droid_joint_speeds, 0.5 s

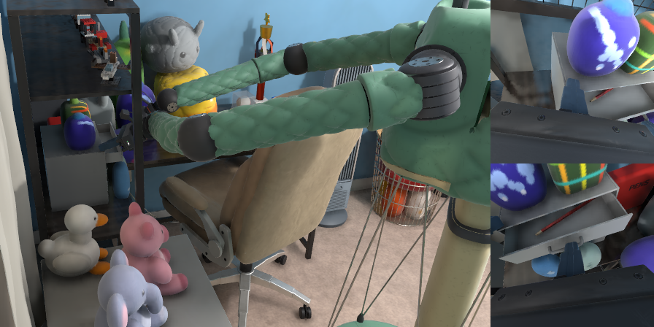R joints 69 17 -90 59 64 -22 14, 1075 50 198, 62 50 -60, 62 -78 -1, 0. L joints 73 28 -99 75 11 -68 102, 1048 203 224, 81 36 -46, 41 -91 0, 0. Torso joints 829. Camera 49 1486 1074, 31 -82 -49, -92 -39 7

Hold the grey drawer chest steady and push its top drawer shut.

[0.02, -0.25, 0.03, -0.40, 0.39, 0.02, -0.42, 1.00, 0.00, 0.00, 0.00, 0.00, 0.00, 0.00, 0.00, 1.00, 0.000]
